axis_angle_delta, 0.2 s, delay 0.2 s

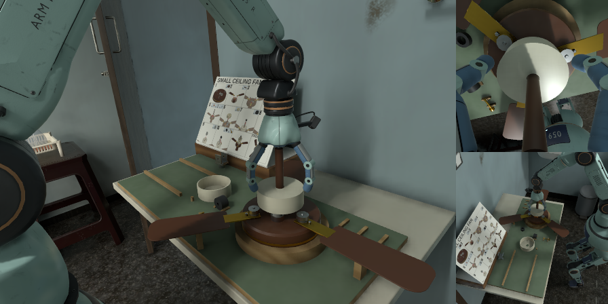R 426 -117 914, -1 0 -100, -87 -50 1, 109, tips 0 -61 147, 54 32 147, -54 32 146. Base. Camera -77 -395 1198, 72 60 -35, 62 -78 -8

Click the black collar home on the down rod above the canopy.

position: 0.0 0.0 0.6; gripper: 10.8; thumb: 0.0 0.4 0.0; index: -0.4 -0.3 0.0; middle: 0.4 -0.2 0.0
base: 0.0 0.0 0.0
